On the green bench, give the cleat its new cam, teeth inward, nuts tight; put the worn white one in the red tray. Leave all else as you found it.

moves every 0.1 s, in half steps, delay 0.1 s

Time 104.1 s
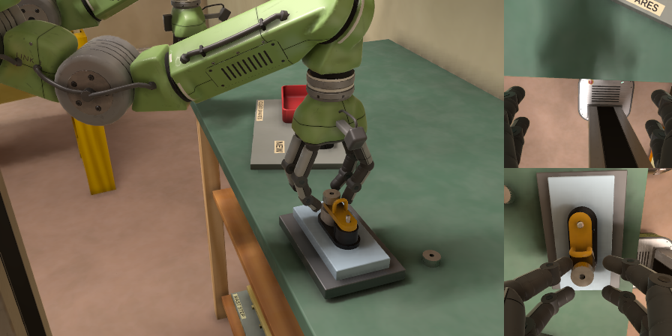C530 R522600412501600501404501471032t518475647i518523647m482523647r482477646e447559418 L466597523500600500529500404126t518574647i518426647m482426647r482574647e394559514

R518498519
R526500480
R518500452
R497500455
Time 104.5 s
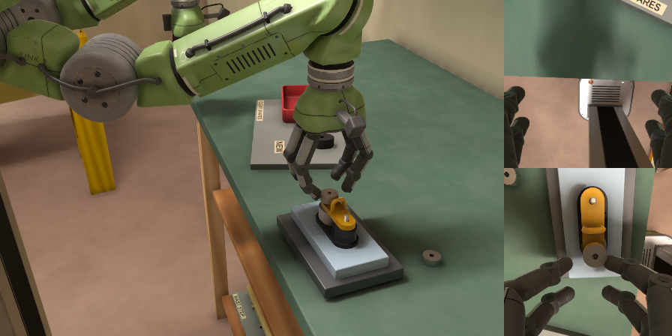C530 R525600412500600500404501471033t518477646i518525647m482523647r482477646e452558417 L466598524500600500529500404126t518574647i518426647m482426647r482574647e394559514

R475500482
R470498520
R479496547
R499496542
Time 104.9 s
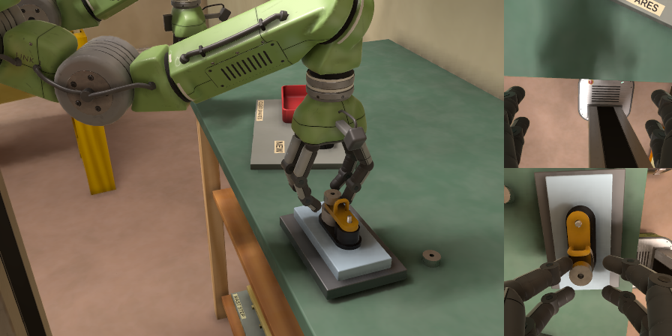C530 R522600412501600501404501471032t518476647i518523647m482523647r482477646e447559418 L466597523500600500529500404126t518574647i518426647m482426647r482574647e394559513

R518498519
R524500481
R517500453
R498500457
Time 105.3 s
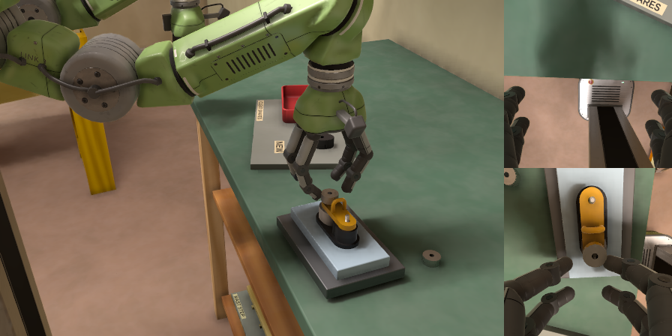C530 R526600411500600500404501471032t518477646i518525647m482523647r482477646e452558417 L466598524500600500529500404126t518574647i518426647m482426647r482574647e394559514

R478500483
R472498519
R476496546
R498496540
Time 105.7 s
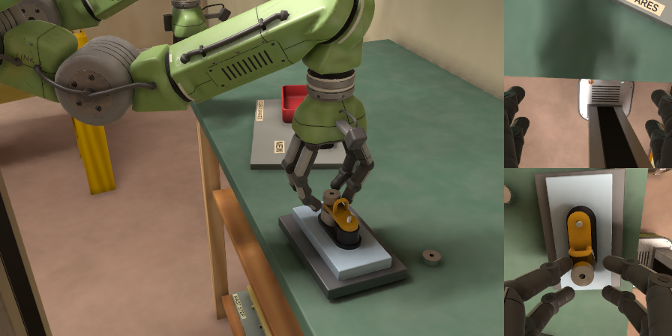C530 R522600411501600501404501471032t518475647i518523647m482523647r482477646e447559418 L466597523500600500529500404126t518574647i518426647m482426647r482574647e394559514

R518498519
R524500481
R518500455
R502498464500500500500
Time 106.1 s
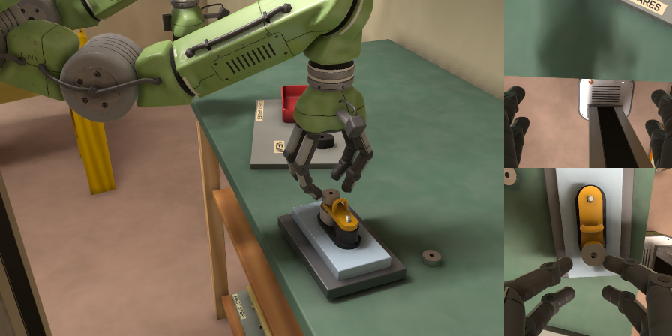C530 R526600411500600500404500471032t518477646i518525647m482523647r482477646e452558417 L466598524500600500529500404126t518574647i518426647m482426647r482574647e394559514

R488498491
R483498510
R488496519
R494498513
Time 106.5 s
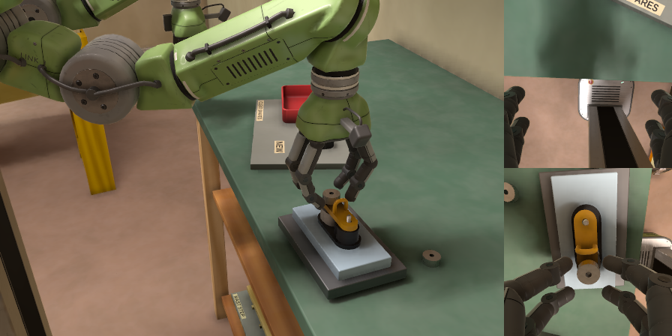C530 R524599411500600501404501471030t518477646i518523647m482523647r482477646e450558417 L466597523500600500529500404126t518574647i518426647m482426647r482574647e394559514

hold
hold
hold
R497498499
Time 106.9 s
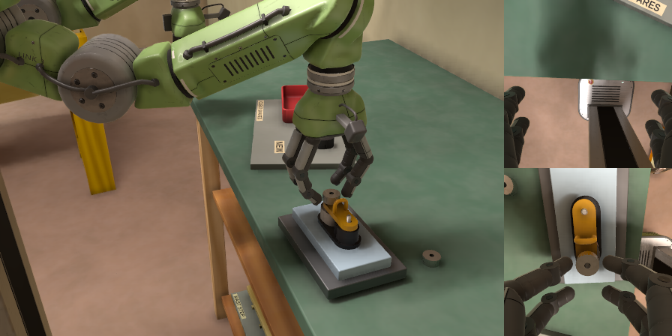C530 R524600411500600500404500471030t518477646i518523647m482523647r482477646e450558417 L466598524500600500529500404126t518574647i518426647m482426647r482574647e394559514

hold
R496498509500498500500
R494498522500496500500
R502500511500494500500
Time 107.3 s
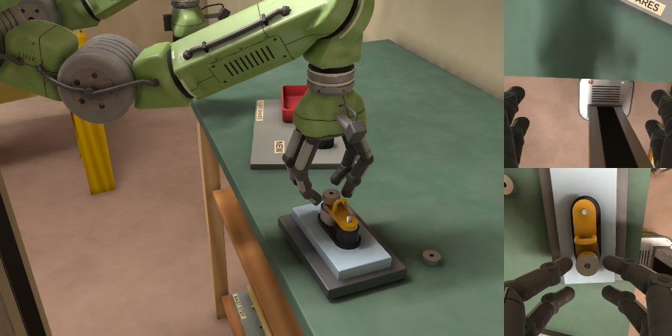C530 R523599413500600500405500469030t518477646i518523647m482523647r482477646e449558418 L466597524500600500529500404126t518574647i518426647m482426647r482574647e394559514

R515500475
R511498459500500500500
R489498469
R472500500
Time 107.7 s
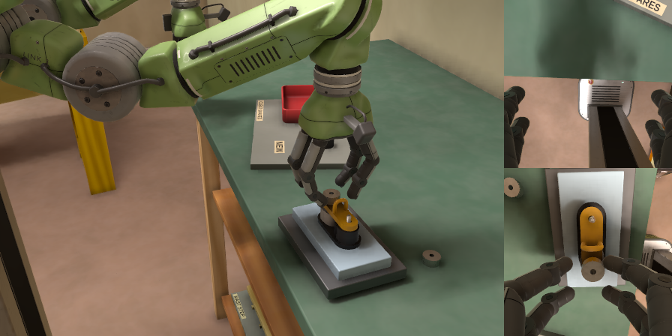C530 R524600408500600501405500468031t518477646i518523647m482523647r482477646e451558416 L466598524500600500529500404126t518574647i518426647m482426647r482574647e394559514

R472498535
R486498548
R509498534
R523498500
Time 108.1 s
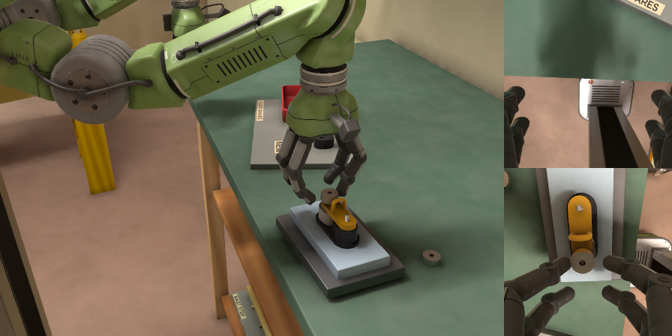C530 R522599414500600500405500468031t518477647i518523647m482523647r482477646e449559418 L466597524500600500529500404126t518574647i518426647m482426647r482574647e394559514

R525500464
R509500453
R487500466
R472498500
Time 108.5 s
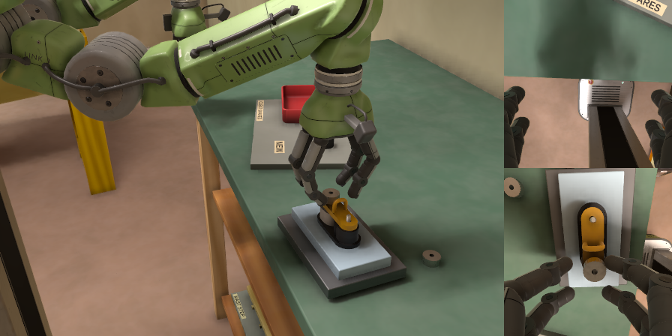C530 R525600408500600500405500468031t518477646i518524647m482523647r482477646e451558416 L466598524500600500529500404126t518574647i518426647m482426647r482574647e394559514

R470496536
R486498548
R509498534
R523498500
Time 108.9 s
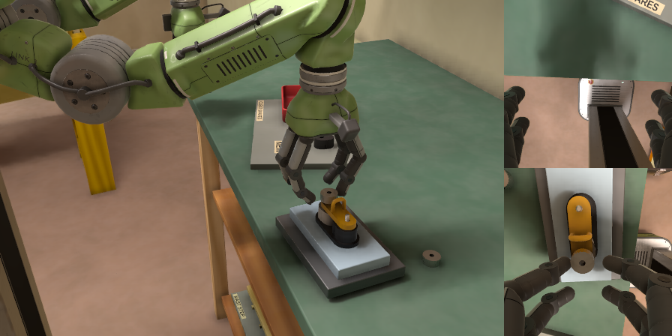C530 R522599414500600500405500468031t518477647i518523647m482523647r482477646e449559418 L466597524500600500529500404126t518574647i518426647m482426647r482574647e394559514

R525500464
R509500453
R487500466
R471500498
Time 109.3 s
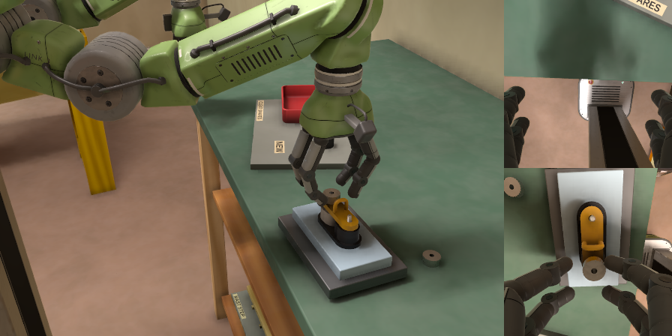C530 R525600409500600501405500468031t518477646i518524647m482523647r482477646e451558416 L466598524500600500529500404126t518574647i518426647m482426647r482574647e394559514

R472496535
R486496548
R509498534
R523498500
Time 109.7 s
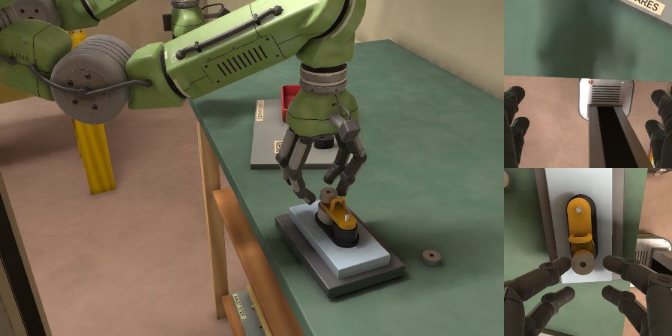C530 R522599414500600500405500468031t518477647i518523647m482523647r482477646e449559418 L466597524500600500529500404126t518574647i518426647m482426647r482574647e394559514

R525500464
R509500453
R487500466
R472498500
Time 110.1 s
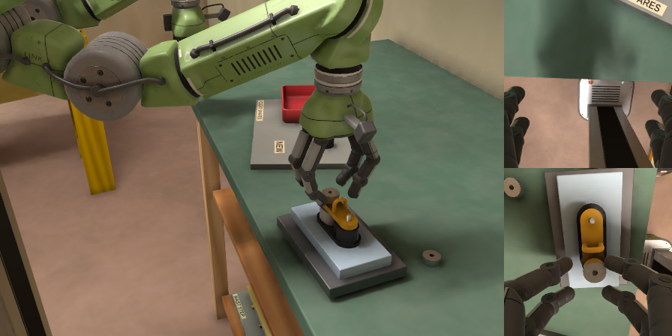C530 R525600408500600501405500468031t518477646i518524647m482523647r482477646e451558416 L466598524500600500529500404126t518574647i518426647m482426647r482574647e394559514

R471496538
R486498548
R510498533
R523498500
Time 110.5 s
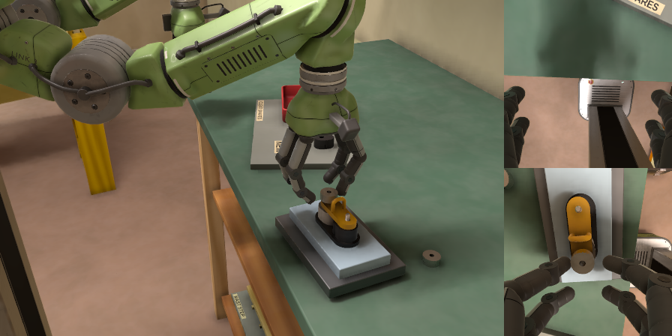C530 R522599414500600500405500468031t518477647i518523647m482523647r482477646e449559418 L466597524500600500529500404126t518574647i518426647m482426647r482574647e394559514

R523500464
R509500453
R487498466
R471498498
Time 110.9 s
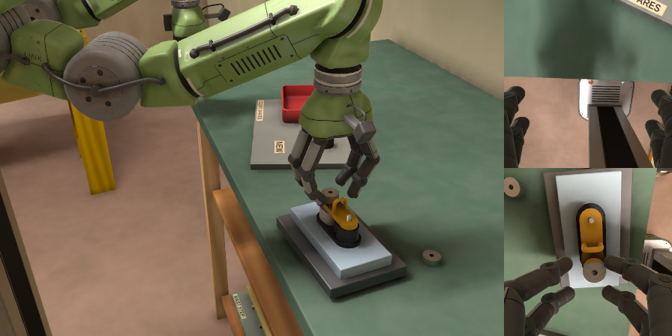C530 R525599409500600501405500468031t518477646i518524647m482523647r482477646e451558416 L466598524500600500529500404126t518574647i518426647m482426647r482574647e394559514

R472498535
R486498548
R509498534
R524498502
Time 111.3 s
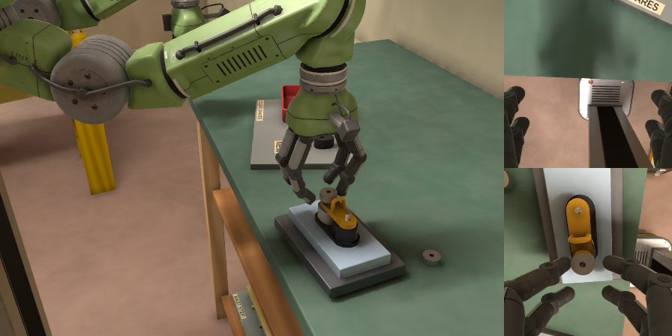C530 R521599414500600500405500468031t518477647i518523647m482523647r482477646e448559418 L466597524500600500529500404126t518574647i518426647m482426647r482574647e394559514

R525500464
R513500455
R494500478
R483500503
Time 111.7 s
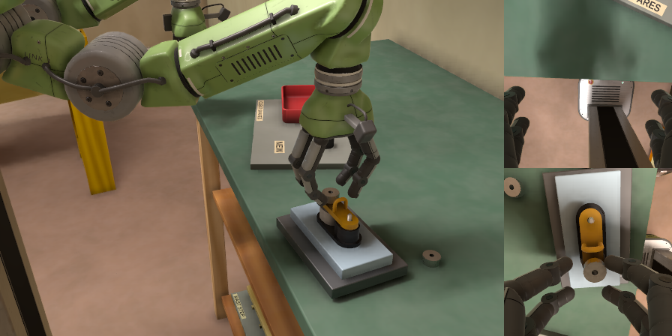C530 R526600409500600501405500468031t518477646i518524647m482523647r482477646e451558417 L466598524500600500529500404126t518574647i518426647m482426647r482574647e394559514

R483498515
R490496515
R496498509
hold
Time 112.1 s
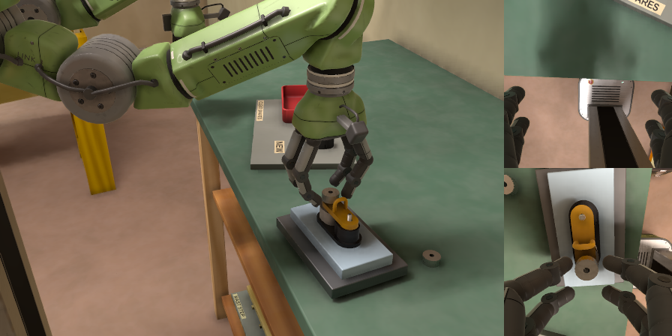C530 R523599411500600500405500468030t518477646i518523647m482523647r482477646e450558417 L466597524500600500529500404126t518574647i518426647m482426647r482574647e394559514

hold
hold
hold
R490498515500494500500
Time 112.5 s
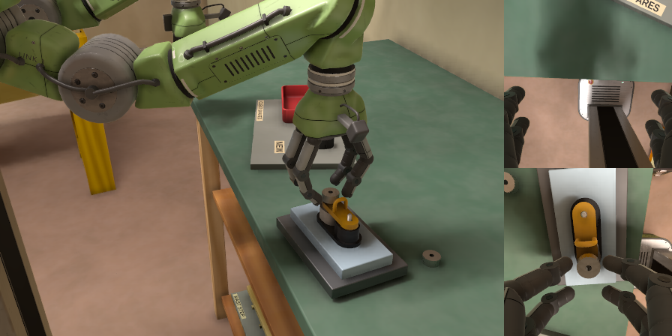C530 R524600411500600500405500468030t518477646i518523647m482523647r482477646e450558417 L466597524500600500529500404126t518574647i518426647m482426647r482574647e394559514

R486498527500490500500
R494498522500492500500
R507498508
R517498478
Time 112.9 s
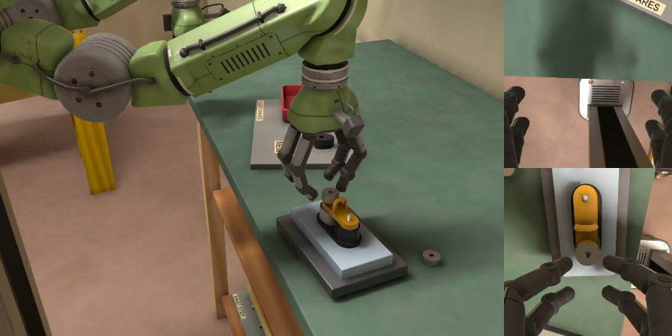C530 R523599415500600500407500463030t518477646i518523647m482523647r482477646e449558418 L466597524500600500529500404126t518574647i518426647m482426647r482574647e394559514

R517500453
R499500459
R478500483
R471498517
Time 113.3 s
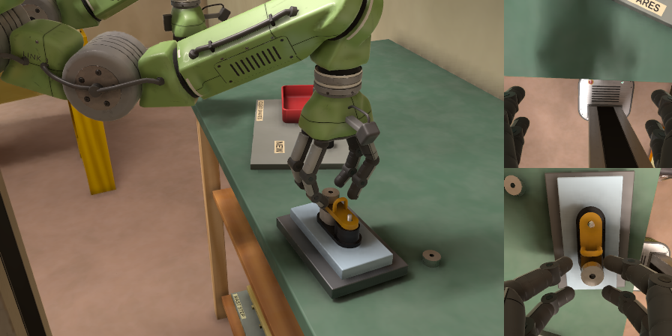C530 R523600408500600501407500463031t518477646i518523647m482523647r482477646e449558417 L466597523500600500529500404126t518574647i518426647m482426647r482574647e394559514

R474496543
R494496541
R517500520
R526500485
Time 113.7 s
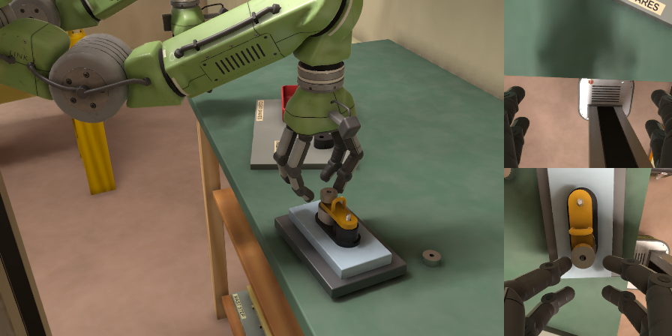C530 R521599415500600500407500463031t518477647i518523647m482523647r482477646e449558418 L466597524500600500529500404126t518574647i518426647m482426647r482574647e394559514

R522500455
R501498458
R479498480
R470498515
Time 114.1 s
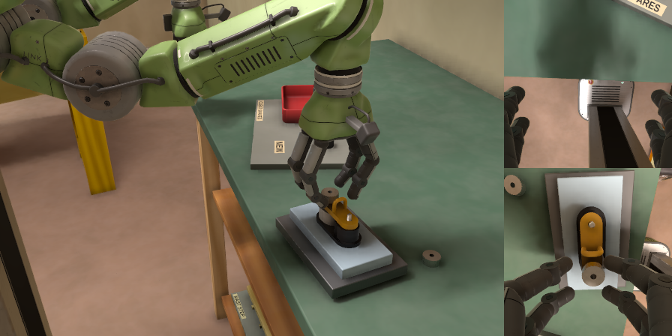C530 R524599408500600501407500463031t518477646i518524647m482523647r482477646e450558417 L466598524500600500529500404126t518574647i518426647m482426647r482574647e394559514

R473498546
R495496542
R517498520
R528500484
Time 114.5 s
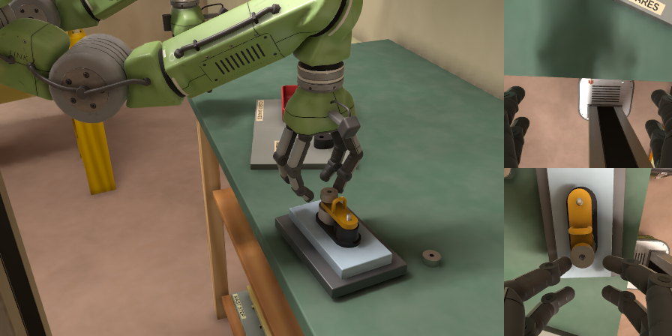C530 R522599415500600500407500463031t518477647i518523647m482523647r482477646e449558418 L466597524500600500529500404126t518574647i518426647m482426647r482574647e394559514

R522500455
R501500458
R480498477
R479498492499500498500
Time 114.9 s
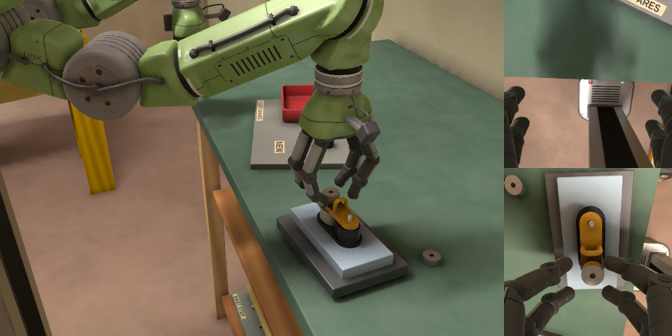C530 R524600408500600501407500463031t518477646i518524647m482523647r482477646e450558416 L466598524500600500529500404126t518574647i518426647m482426647r482574647e394559514

hold
R497498502
hold
hold
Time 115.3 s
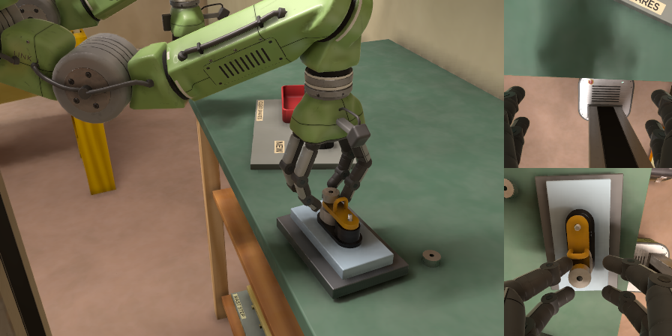C530 R522599408500600500407500463030t518477646i518523647m482523647r482477646e449558417 L466597524500600500529500404126t518574647i518426647m482426647r482574647e394559514

hold
hold
R497500499
hold
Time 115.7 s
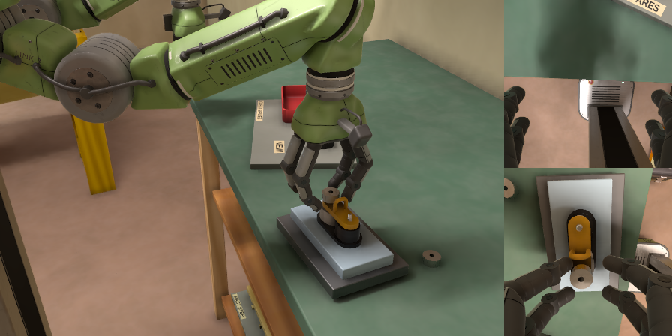C530 R523599408500600500407500463030t518477646i518523647m482523647r482477646e449558417 L466597524500600500529500404126t518574647i518426647m482426647r482574647e394559514

hold
hold
R489498525
R482498548
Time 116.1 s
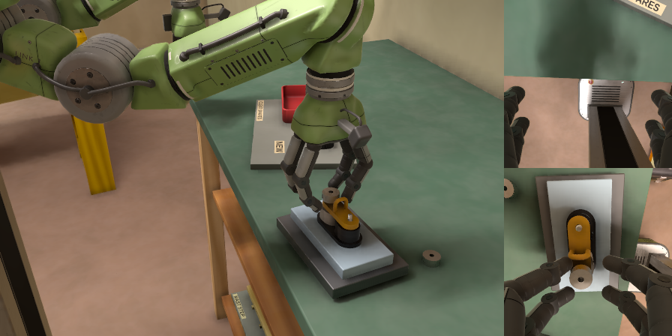C530 R522600410500600500407500463031t518477647i518523647m482523647r482477646e448558417 L466597524500600500529500404126t518574647i518426647m482426647r482574647e394559514

R495498540
R515498517
R523498484
R521500457
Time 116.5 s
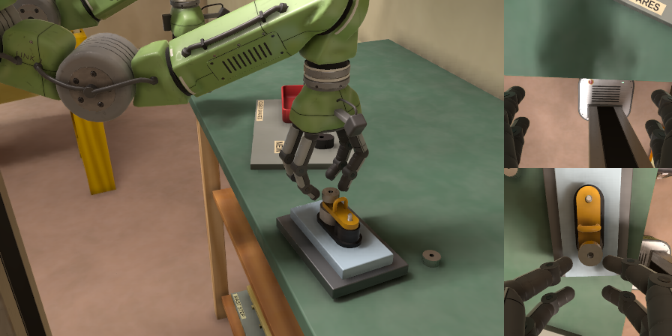C530 R525600412500600500407500463032t518477646i518525647m482523647r482477646e450558418 L466597524500600500529500404126t518574647i518426647m482426647r482574647e394559514

R501498458
R479498480
R470498515
R473498546
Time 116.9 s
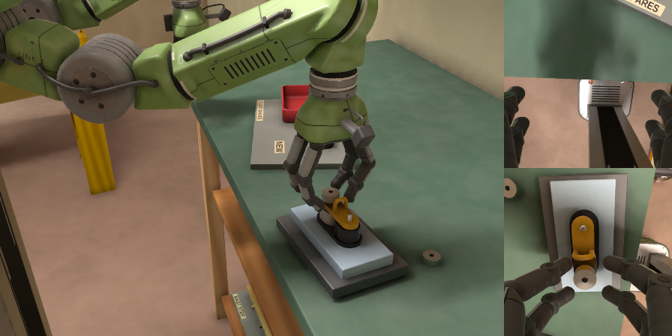C530 R522600409500600500407500463031t518477646i518523647m482523647r482477646e448558417 L466597523500600500529500404126t518574647i518426647m482426647r482574647e394559514

R495498542
R517498520
R528498484
R522500455
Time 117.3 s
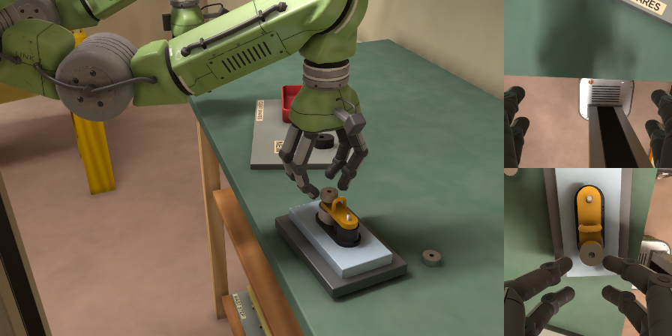C530 R524599414500600500407500463032t518477646i518525647m482523647r482477646e450558418 L466597524500600500529500404126t518574647i518426647m482426647r482574647e394559514

R500500456
R479500480
R469498518
R473496546
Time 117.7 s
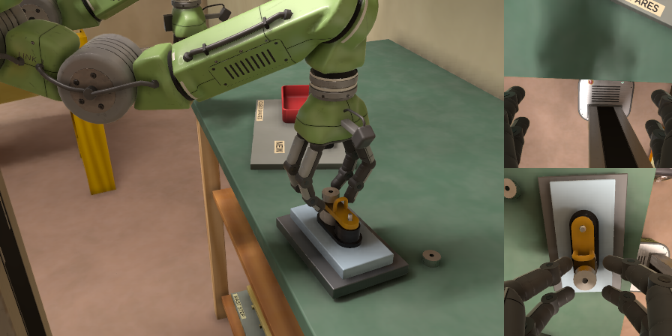C530 R522600410500600500407500463031t518477647i518523647m482523647r482477646e448558417 L466597523500600500529500404126t518574647i518426647m482426647r482574647e394559514

R495498540
R517498520e518492503
R526498485e525490495
R522500455e522494487
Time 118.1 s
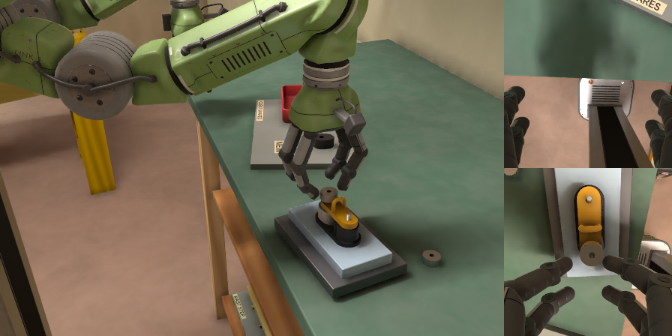C530 R524599414500600500407500463032t518477646i518525647m482523647r482477646e450557418 L466597524500600500529500404126t518574647i518426647m482426647r482574647e394559514

R508502458e508498490
R492502482
R483500507
R484498524
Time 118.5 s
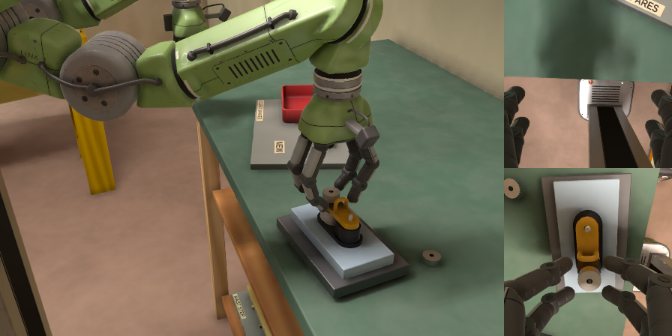C530 R524600410500600500407500463030t518477646i518523647m482523647r482477646e450557417 L466597523500600500529500404126t518574647i518426647m482426647r482574647e394559514

R489498520
hold
hold
hold
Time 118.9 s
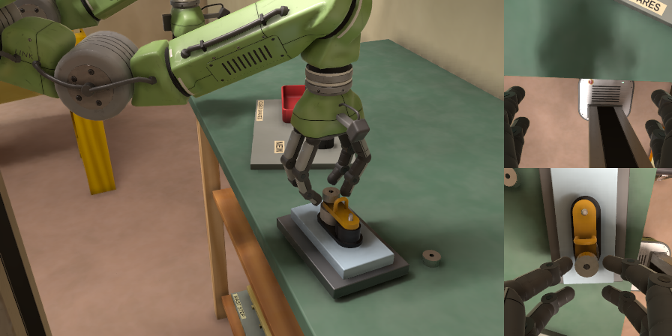C530 R523600412500600500407500463030t518477646i518523647m482523647r482477646e449558418 L466597524500600500529500404126t518574647i518426647m482426647r482574647e394559514

Rt500502500i500497500m500497500r500502500
R498500501t500505500i500495500m500495500r500505500
Ri500495500m500495500
Rt500504500i500496500m500496500r500504500
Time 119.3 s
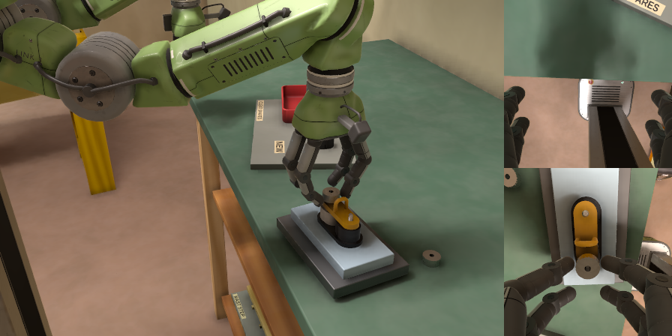C530 R523600412500600500407500463023t518481646i518520647m482519647r482480646e449558418 L466597524500600500529500404126t518574647i518426647m482426647r482574647e394559514

Rt500507497i500488496m500489496r500511496
Rt500514494i500479491m500479491r500520492
Rt500517493i500475489m500477490r500522490
Rt500514494i500478490m500487494r500513494
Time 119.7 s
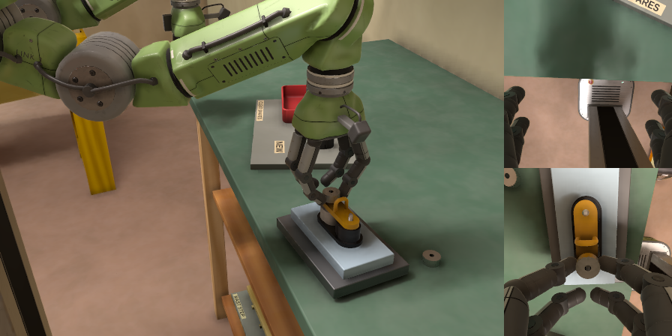C530 R523600412500600500407500463018t518483646i518517646m482505642r482494642e449558418 L466597524500600500529500404126t518574647i518426647m482426647r482574647e394559514

Rt500513495i500480492m500493497r500507497
Rt500510497i500484494m500497499r500504499
Rt500508497i500486495m500499500r500501500
Rt500507498i500488496m500500501r500500501
Rt500506498i500491497m500503501r500498501
Rt500504499i500493498m500504502r500496502
R497498502t500503499i500495499m500505502r500495502
R497496502t500502499i500496499m500505502r500494502
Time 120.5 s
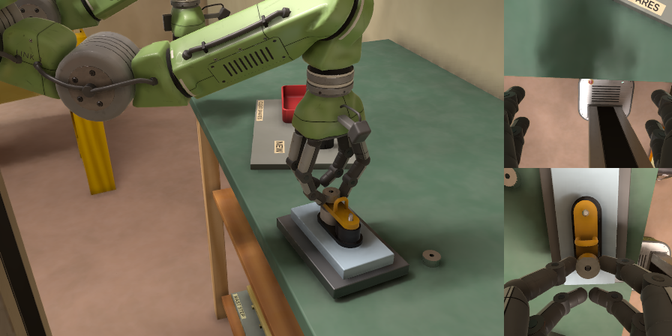C530 R523600412500600500407500463020t518482646i518518647m482509644r482490644e449558418 L466597524500600500529500404126t518574647i518426647m482426647r482574647e394559514

Rm500505501
R497498502t500502500i500497499m500504501r500496501
Rt500503499i500495498m500501500r500499500
Rt500506498i500491497m500496498r500504498
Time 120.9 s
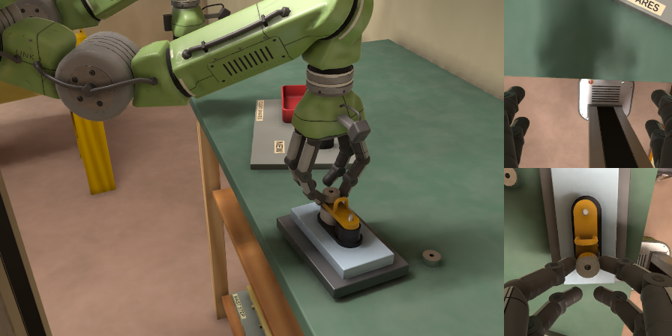C530 R523600412500600500407500463020t518482647i518518647m482514645r482485646e449558418 L466597524500600500529500404126t518574647i518426647m482426647r482574647e394559514

R497496502m500495498r500505498
R498490501t500506498
R498484501i500491497
R497478502m500499500
R497476502i500492498m500501501r500499501
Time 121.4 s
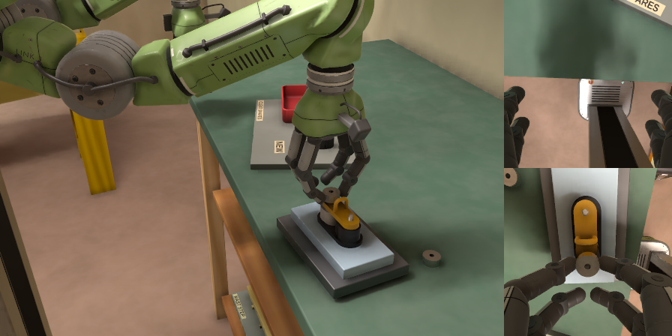C530 R523599412500600501407500463020t518482647i518518647m482509644r482490644e449556418 L466597523500600500529500404126t518574647i518426647m482426647r482574647e394559514

Rt500504499i500494498m500502501r500498501
Ri500498499m500503501
Rt500496501i500505501m500507502r500494502
hold
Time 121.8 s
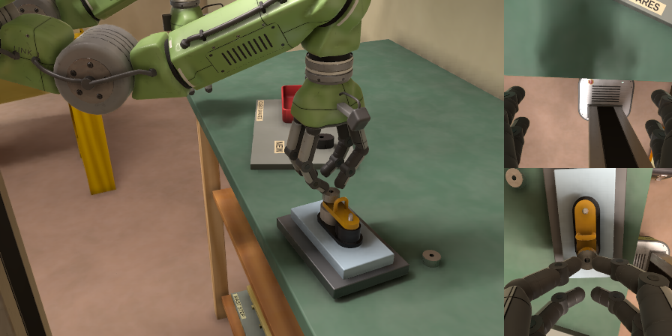C530 R523596412500600500407500463011t518486646i518513645m482512645r482487645e449555418 L466597524500600500529500404126t518574647i518426647m482426647r482574647e394559514

Rt500497501
hold
R496500498
hold
